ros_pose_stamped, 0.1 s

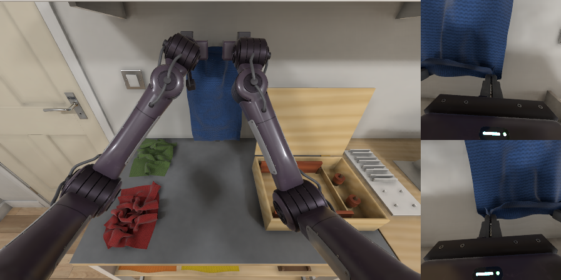R 771 -91 1299, 98 0 -19, 0 100 0, 2. L 772 62 1301, 98 -1 -18, 1 100 0, 2. Base. Head 0 42. Camera 141 0 1463, 74 0 -67, 0 -100 0
right_pose: {position: {x: 0.7713, y: -0.0905, z: 1.2990}, orientation: {x: 0.002, y: 0.770, z: 0.001, w: 0.638}}
right_gripper: {position: 0.0022}
left_pose: {position: {x: 0.7724, y: 0.0615, z: 1.3006}, orientation: {x: 0.003, y: 0.769, z: -0.002, w: 0.639}}
left_gripper: {position: 0.0020}
base: {forward: 0.0000, left: 0.0000, turn_left: 0.000}
head: {pan: -0.001, tilt: 0.734}

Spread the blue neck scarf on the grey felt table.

right_pose: {position: {x: 0.7781, y: -0.0883, z: 1.2830}, orientation: {x: 0.002, y: 0.773, z: 0.001, w: 0.634}}
right_gripper: {position: 0.0009}
left_pose: {position: {x: 0.7792, y: 0.0636, z: 1.2847}, orientation: {x: 0.003, y: 0.775, z: -0.002, w: 0.632}}
left_gripper: {position: 0.0000}
base: {forward: 0.0001, left: 0.0000, turn_left: 0.000}
